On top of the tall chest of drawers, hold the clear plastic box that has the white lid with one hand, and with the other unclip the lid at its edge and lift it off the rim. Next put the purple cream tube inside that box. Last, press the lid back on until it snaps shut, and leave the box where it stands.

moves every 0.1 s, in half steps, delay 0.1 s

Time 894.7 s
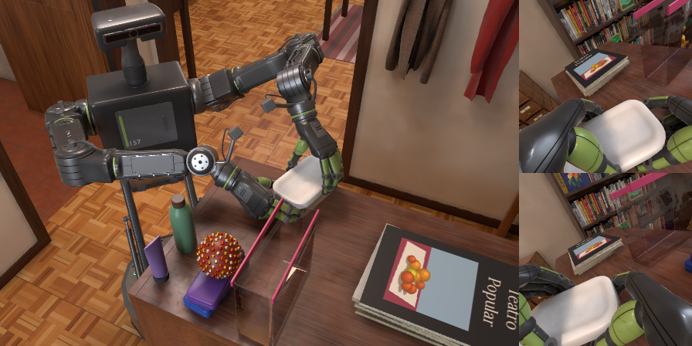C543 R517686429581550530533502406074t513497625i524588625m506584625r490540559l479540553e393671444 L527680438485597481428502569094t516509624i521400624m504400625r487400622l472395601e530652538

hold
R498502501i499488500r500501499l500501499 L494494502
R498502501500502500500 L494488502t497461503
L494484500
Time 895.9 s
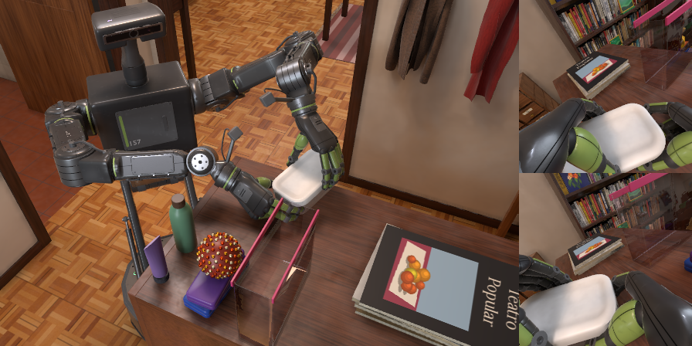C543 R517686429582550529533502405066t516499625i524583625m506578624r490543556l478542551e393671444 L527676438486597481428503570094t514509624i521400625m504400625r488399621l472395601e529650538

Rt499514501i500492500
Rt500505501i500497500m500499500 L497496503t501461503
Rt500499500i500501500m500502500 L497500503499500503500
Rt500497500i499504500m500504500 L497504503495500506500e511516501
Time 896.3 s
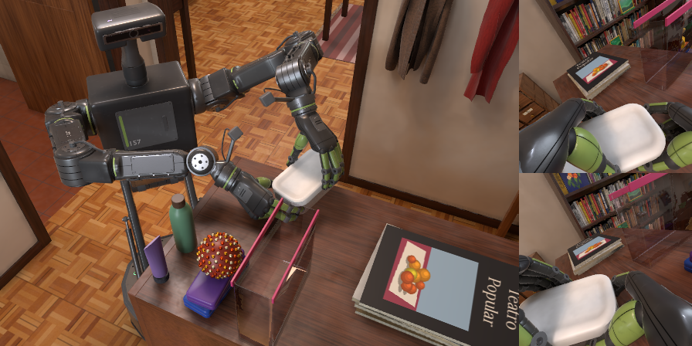C543 R517686429582550529532502405068t516498625i524583625m506578624r490543556l478542551e393671444 L527676438485597481428503570094t514509624i521401625m504400625r488399621l472395601e529650538

Rt500496500i499506500m500506500 L499506503494500508500
Rt500492499i499519500m500523501r500498504l501498502 L501510502495500510500
Rt500493498i500515500r500499504l501497503 L499510503493500511500
Rm500516500r500498507l500498505 L497508503492498509500
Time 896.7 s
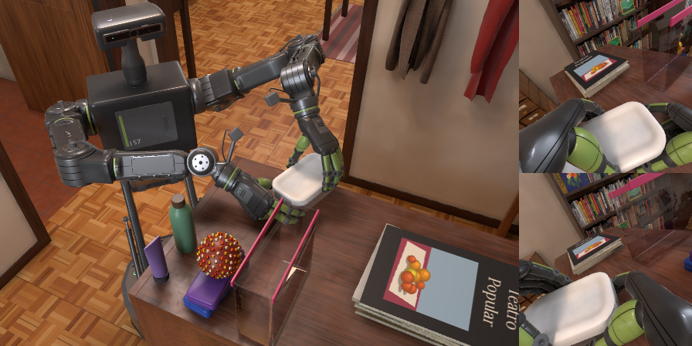C543 R517687429582550529532502405094t515491624i523601626m506598626r490541559l479540553e393671444 L527678438479595476428501569094t514509624i521400625m504400625r488399621l472395601e531654540

Rt500499500i500503500l500499504 L499508503494498508500t501471504i499518502m500512500r500505501
Rt500502501r500500504 Lt500490502i500506501m500504500r500502500
Rt500502501r500500502l501500502 Lt500501500i500499500m500499500r500499500l500499499
Ri501499500r500500502 L496500501t500502499i500496500m500496500r500497500l500497498
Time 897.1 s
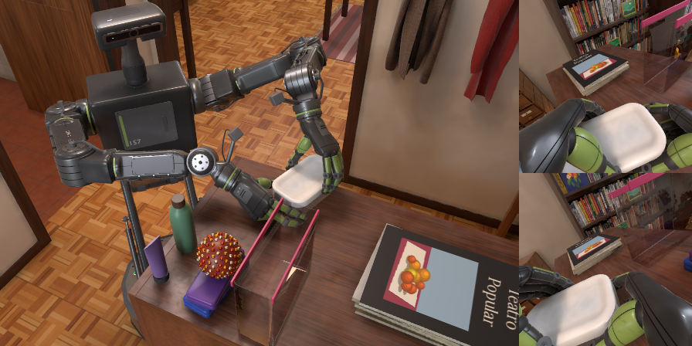C543 R517687429582550529532502405096t515490624i523603625m506603625r490541564l478539557e393671444 L527679438475593473427500569096t515511623i521400625m504399625r488399621l472395601e532655541

Rl501500502 Lt500504498i500495499m500494500l500494496
Rr500500502 Lt500505497i500491498m500493499r500493499
Rt500501500l500500501 Lt500505497i500494498l500499500
Ri500504498 Li500497499l500504503
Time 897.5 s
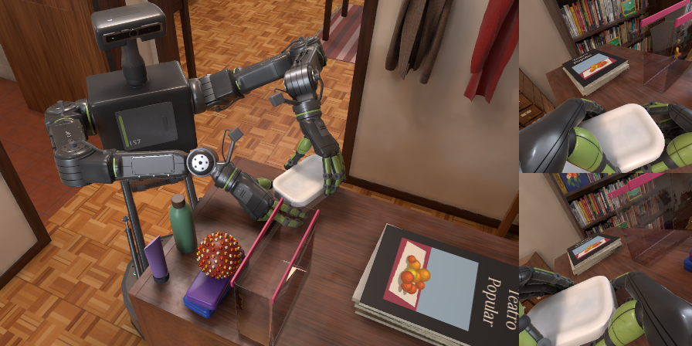C543 R517687429582550529532502405095t515491624i524599626m506603625r490541566l479539559e393671444 L527679438475593474427500569096t514518620i521391623m504392624r488392621l472389597e532655541

Lt501498502i500501501
Rt500499500 Lt501496503
R496498501500498500500i500504499 L496496499
R496498499496494501500 L486498490503500495500
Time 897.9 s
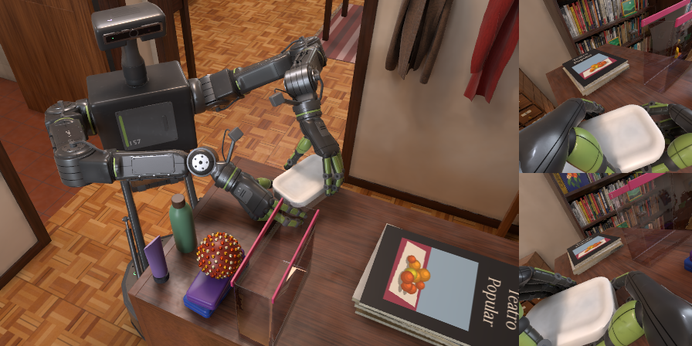C543 R517687429581550529533502406096t514490624i523600626m506603625r490541566l479539559e393671444 L527679437475593473427500569096t515515622i521392623m504391624r488391620l472393600e532655541

R492500496490488501500 L476500478505502490500t500499500
R490500495488486502500 L473498473505502490500
R489500493490486503500t501500500 L476498476505500490500
L484498488
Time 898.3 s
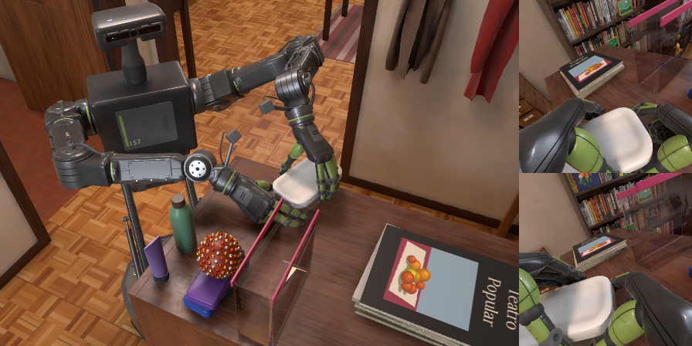C543 R516688427577554533542495409096t515490624i524603625m506603625r490541566l479539559e392672443 L523680432482596478428503569096t515514622i521392623m504391624r488391620l472393600e529651534

hold
hold
Lt500495502i500507502m500506501r500505501l500504503
Lt500489502i500513502m500512501r500511501l500509505
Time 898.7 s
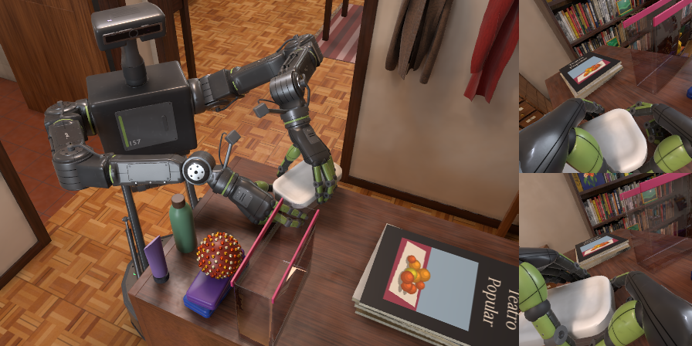C543 R516688428577554534543495410096t515490624i524603625m506603625r490541566l479539559e392672443 L522680432483596478428503569096t515514622i521393624m504392624r488392621l472394601e529650534

Lt500495501i500511502
Lt500503499i500502501l500504502
Lt500496501i500503501m500500501r500505500l500494497
Lt500478505i500510502m500502501
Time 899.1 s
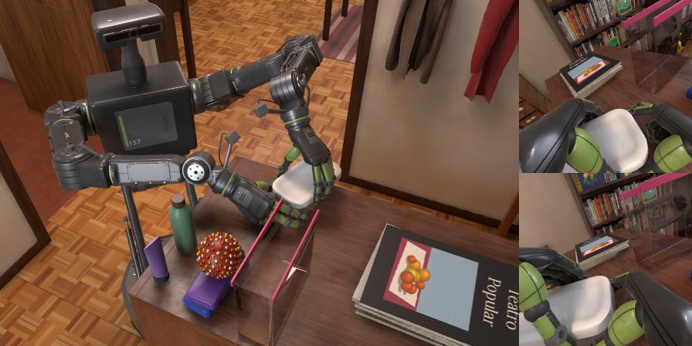C543 R516688427577554534543495410096t515490624i524603625m506603625r490541566l479539559e392672443 L522680432483596478428503569096t515514622i521400626m504401625r488402621l472399604e528650534

Lt501463504i499518502m500506500r500505501l500496498
Lt500461503i499519502m500510500r500506501l500501500
R496498501 L498498501t500460503i500523501m500514499r500507501l500502501
Lt499461503i500524501
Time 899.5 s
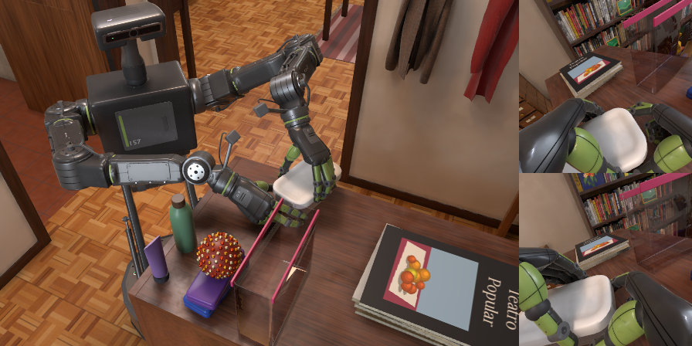C543 R516688427577554534543495410096t515490624i524603625m506603625r490541566l479539559e392672443 L522680432482596478428503569093t516509624i521401625m503401625r487401621l472396602e528650534

Ll499498499
Lt499459503
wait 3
R497498503
R495498506
Lt498459503i500522501m501513500r501507501
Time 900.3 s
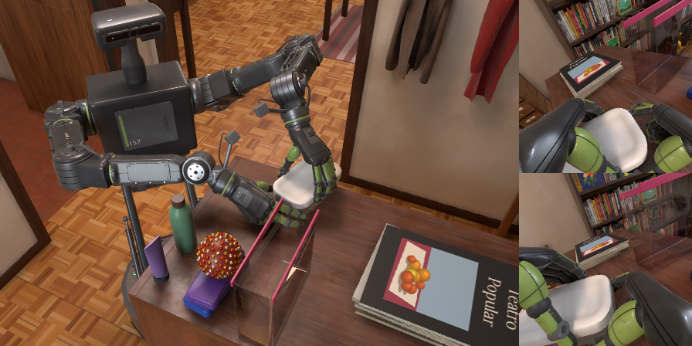C543 R516688428577554534543495410096t515490624i524603625m506603625r490541566l479539559e392672443 L522680432482596478428503569094t516510624i521402625m503401625r487401621l472394601e528650534

hold
hold
R499496503500498500500t500514500i500489500m500488500
R501496502
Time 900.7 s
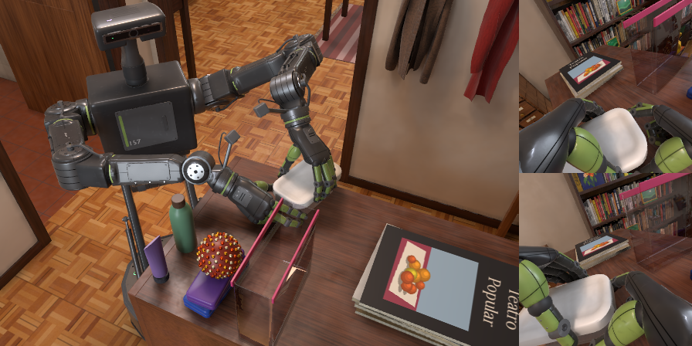C543 R516688428577554534543495410092t515493624i523600626m506600625r490541566l479539559e392672443 L522680432482596478428503569094t516510624i521402625m504401625r488401621l472394601e528650534

R501498502499498498500t500512500i500490499m500488500
Rt499512500i500490499m500488500
Rt500500501i500488500m500488500
Rt500508501i500499501m500499500r500500499 Lt497460503
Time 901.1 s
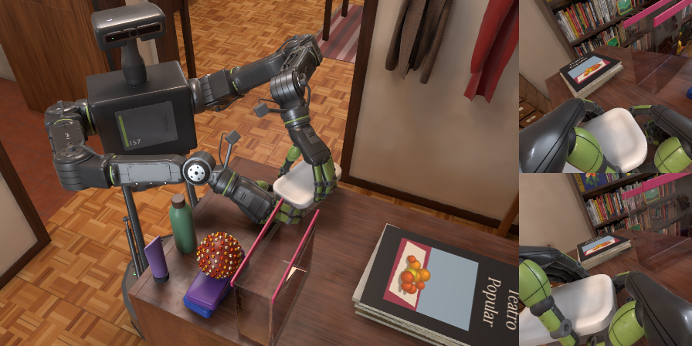C543 R516687428577554535544495410067t515503624i523588625m506583625r490541566l479539559e392673443 L522680432482596478428503569094t516510624i521401625m504401625r488401621l472394601e528650534

Rt501519500i500495501m500499500r500500497l500501498
Rt501531497i499492500m500496499l501500497
Rt501530497i499488500m500493499r500500497l501501497
Rt502529496i499485499m500492498r500500497l501501498 L496494501
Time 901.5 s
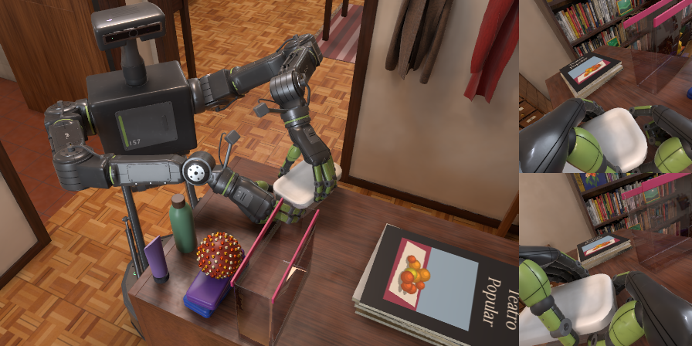C543 R516687428577554535544495410064t515506625i523589625m506583625r490541563l479539557e392673443 L522680432483596478428503569094t516510624i521401625m504401625r488401621l472394601e528650534

Rr500500497l501501498 L496488501
Rr500500497l500500498 L496484501
Rr500500497l500500498 L495478504
L495474504
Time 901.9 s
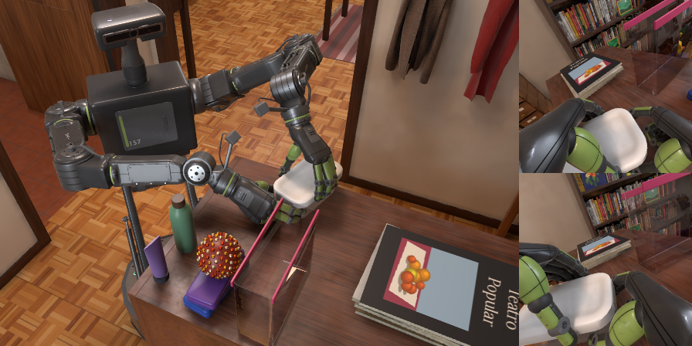C543 R517687428577554535544495410064t515507625i524588625m507583625r490541560l479540554e392673443 L523678432483596478428503569094t515510624i521401625m504401625r488401621l472394601e528649534

Rr500501497l500501498 L495474504
L497484503
L498494501
Ri499484500r500501498l500501499 L498496501
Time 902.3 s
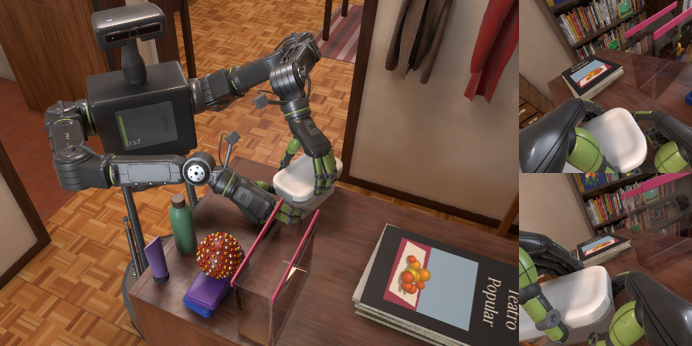C543 R516688428577554535544495410064t515508624i524589625m506583625r490541557l478541552e392673443 L522674432483596478428503569094t514510624i521401625m504401625r488401621l472394601e527648533

hold
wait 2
L497498503
L495496504t500460503m500514500
L497496503
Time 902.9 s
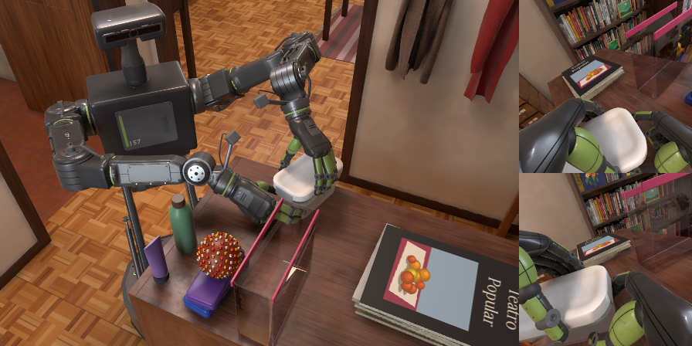C543 R516688428577554535544495410064t515508624i524590625m506584625r490542556l478542551e392673443 L522674432482596478428503569094t514510624i521401625m504401625r488401621l472394601e527648534

hold
hold
Rt501513499i499492500m500495499 L497480503
Rt499500500i500499500m500499500 L496462508
Rt500498500i500502500m500502500 L492460528500498500500
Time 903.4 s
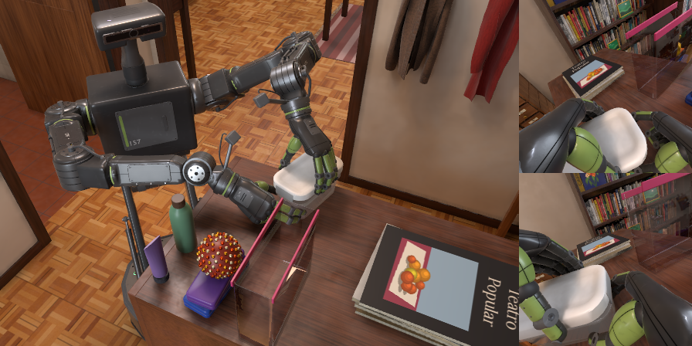C543 R516688428577554535544495410064t515507624i523590625m506584625r490542556l478542551e392673443 L523672432483596478428503569094t515510624i521401625m504401625r488401621l472394601e526647534

R492496500t500496500i500504500m500504500 L490468549501494497500
R477494495t500490500i500511500m500512500r500499502l500499501 L490478570501490497500e511506543
R458490488t500504500i500497501m500496501r500498510l501497508 L488484583502490499500t501460503r500507501
R444488488500502500500t500512500i500489500m500492501e451486484 L487488586502490499500
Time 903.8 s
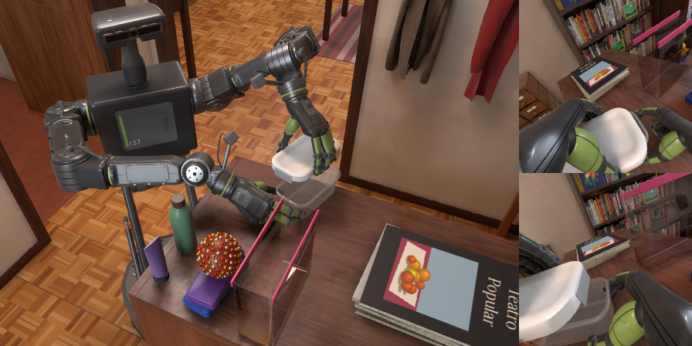C543 R514687426577554535544495410080t515500625i524598625m507591625r490541557l478541552e388672441 L521666444485596477424503565094t515510624i521401625m504401625r488401621l472394601e528648543

R433484494503504497500t500511500i500489500m500488500 L484488584502490499500
R419476510506510492500t500509500i500492500l500500502 L485488586502490499500
R410472526508514487500t500503500i500496500m500497500 L487490586504488499500
R408470533508514485500m500498500 L487490586504488499500
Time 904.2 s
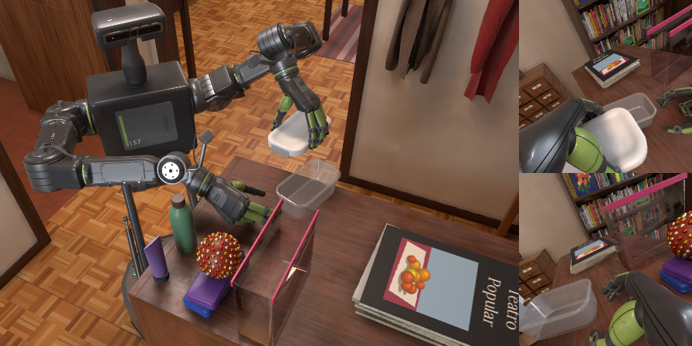C543 R498683426581549531538495408054t515513625i524585626m506580625r490540566l479539559e370669437 L519664463487596476419504559094t515510624i521401625m504401625r487401621l472394601e530651556

R406470534510514486500t500502500i500497500 L488488583504490499500e508524537
R406470534510516486500i500496500 L490490574502492499500
R408468533510516486500t500499500i500500499 L492492563502492499500
R406468529510514486500t501509499i500496499m500495499r500500499l500500499 L493494538
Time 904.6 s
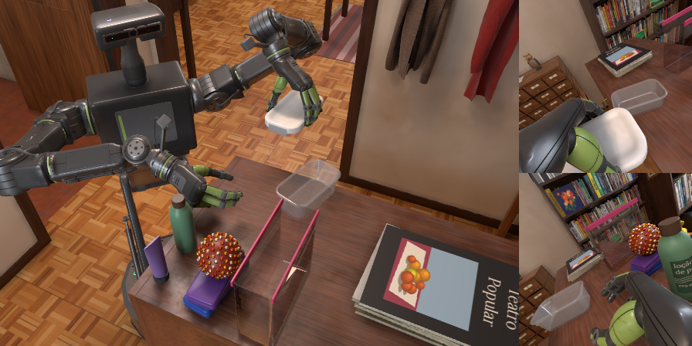C543 R478676433590538524526498404049t515515625i523580626m506578625r490540566l479539559e351671436 L517662480489597476415504553094t515510624i521401625m504401625r487401621l472394601e531656564

R405470524508512485500t500501500i500498500m499500500r500500501l501500500
R404476503508510485500m500501500
R407484477508504485500r500500501l500500501
R416494453506496486500t500498500
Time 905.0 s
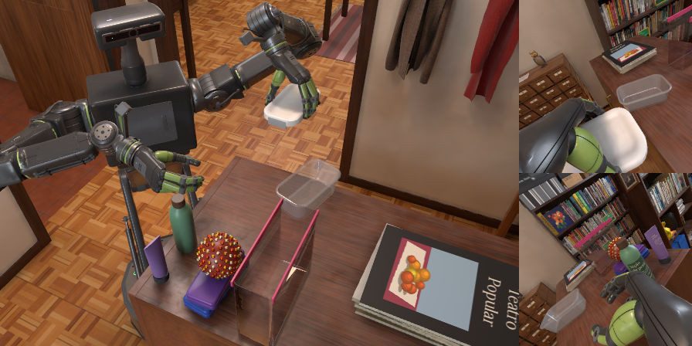C543 R458670435595526518518502402046t515517625i523578626m506577625r490540566l479539559e332676439 L517662483490597477414503552094t515510624i521401625m504401625r487401621l472394601e531656564

R429500434502492487500e415530531
R438504421500488487500e430518532
R442508422499488490500e444508530
R453506435500490492500e463494524
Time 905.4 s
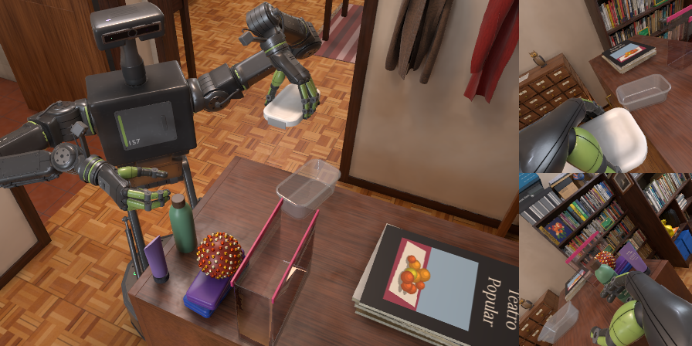C543 R443670420596516524524502403047t515516625i523578626m506578625r490540567l479539560e316680446 L517662483490597477414503552094t515510624i521401625m504401625r487401621l472394601e532656564

R464502451500492492500e478486517
R470500457500494492500e488504508
R472500456500494494500e495536497
R473504448500492494500e507570487
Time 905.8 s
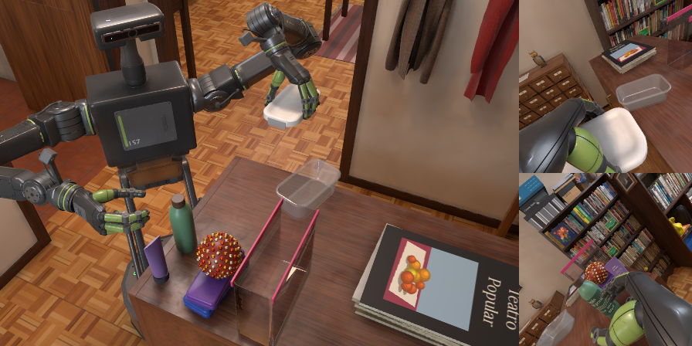C543 R435671409595511529530500404047t515516625i523578626m506578625r490540567l479539560e313682447 L517662483490597477415503552094t515510624i521401625m504401625r487401621l472394601e531656564

R473506439500488492500
R479506431501484491500
R491502417503482489500
R505504410506478486500
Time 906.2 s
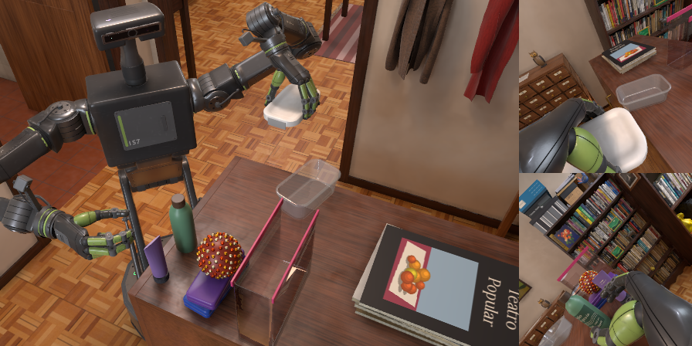C543 R429672393592504538538499408047t515516625i523578626m506578625r490540567l479539560e323699442 L517662483490597477415503552094t515510624i521401625m504401625r487401621l472394601e531656564

R519504419506480486500
R524504430507482487500
R519500446506486492500
R513500460505490494500
